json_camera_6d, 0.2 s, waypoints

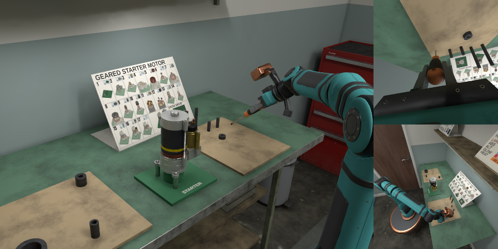R 280 -65 1365, -51 40 76, -73 27 -63, 32. Base. Camera 654, 4 -90 -44
{"arm": {"position": [0.280, -0.065, 1.365], "rotation": [0.459, 0.875, -0.152, -0.727, 0.271, -0.632], "gripper": 0.032}, "base": [0.000, 0.000, 0.000]}

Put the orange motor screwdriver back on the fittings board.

{"arm": {"position": [0.289, -0.044, 1.365], "rotation": [0.458, 0.876, -0.151, -0.727, 0.272, -0.631], "gripper": 0.029}, "base": [0.000, 0.000, 0.000]}
